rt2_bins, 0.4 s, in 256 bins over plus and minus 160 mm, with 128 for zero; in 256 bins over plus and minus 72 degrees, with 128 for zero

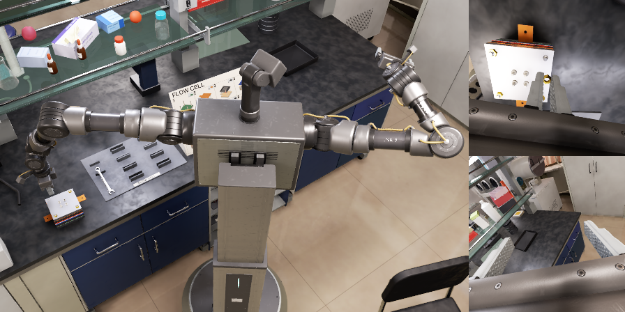R 404 -541 644, 93 -22 -29, -28 -94 -18, 110. L 99 791 124, 0 0 -100, 90 43 0, 11. Base. Camera -1045 56 1710, 65 -1 -76, 3 -100 3

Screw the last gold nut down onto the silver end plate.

0 128 128 128 128 128 128 0 122 135 119 128 129 175 234 128 128 128
